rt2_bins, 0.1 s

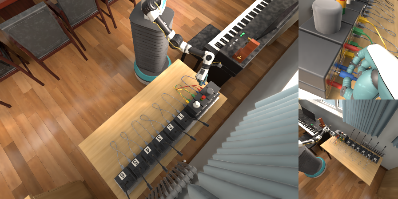R 631 -460 114, 39 -16 -90, -38 -92 0, 2, tips 18 34 106, 19 57 108, 7 45 62, -10 43 55, -22 42 51. Base. Camera 424 -1135 1199, -14 32 -94, 92 39 0

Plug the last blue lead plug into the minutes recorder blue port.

0 129 127 129 128 128 128 255 128 128 128 128 128 128 128 128 128 128 128 128 128 128 128 128 128 128
